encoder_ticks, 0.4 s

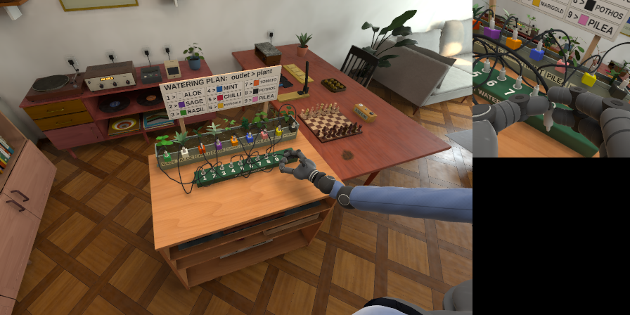R joints 44 62 -92 95 31 -6 140, 843 -369 125, 89 39 -23, 45 -85 29, 0, tips 0 -15 160, 15 4 161, -15 12 161. Torso joints 904. Base. Camera 135 -21 920, 68 -9 -73, -14 -99 -1
2543,2750,1002,3124,2406,1985,3638,0,0,-15,160,15,4,161,-15,12,161,904,0,0,2048

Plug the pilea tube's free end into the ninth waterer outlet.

2498,2643,1059,2922,2499,2111,3825,0,0,-10,157,15,1,159,-15,7,159,904,0,0,2048
